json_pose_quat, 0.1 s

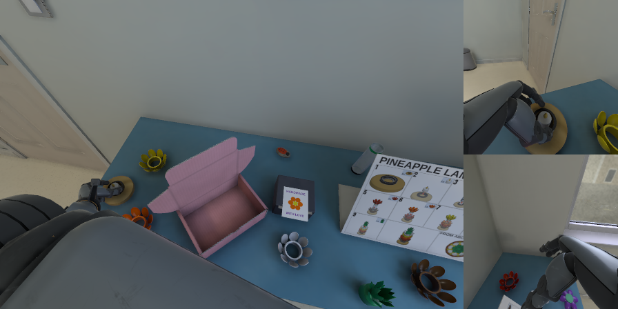R 550 -591 362, 52 0 -85, 0 -100 0, 96, tips 17 -13 122, 29 106 123, 6 107 125, -18 107 121. L 236 534 41, 65 -3 -76, 11 -99 13, 27, tips 17 -18 124, 26 -78 125, 6 -44 72, -13 -40 65. Base. Head 25 55. Camera 116 31 697, 52 24 -82, 42 -91 0
{"right": {"position": [0.550, -0.591, 0.362], "rotation": [0.000, -0.963, 0.000, -0.270], "gripper": 0.096, "thumb": [0.017, -0.013, 0.122], "index": [0.029, 0.106, 0.123], "middle": [0.006, 0.107, 0.125], "ring": [-0.018, 0.107, 0.121]}, "left": {"position": [0.236, 0.534, 0.041], "rotation": [0.040, 0.934, 0.072, 0.347], "gripper": 0.027, "thumb": [0.017, -0.018, 0.124], "index": [0.026, -0.078, 0.125], "middle": [0.006, -0.044, 0.072], "ring": [-0.013, -0.040, 0.065]}, "base": [0.000, 0.000, 0.000], "head": [0.435, 0.960]}

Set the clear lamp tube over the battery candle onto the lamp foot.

{"right": {"index": [0.029, 0.106, 0.124]}, "left": {"position": [0.223, 0.535, 0.054], "gripper": 0.025, "index": [0.026, -0.076, 0.125], "middle": [0.006, -0.044, 0.074], "ring": [-0.013, -0.040, 0.066]}}
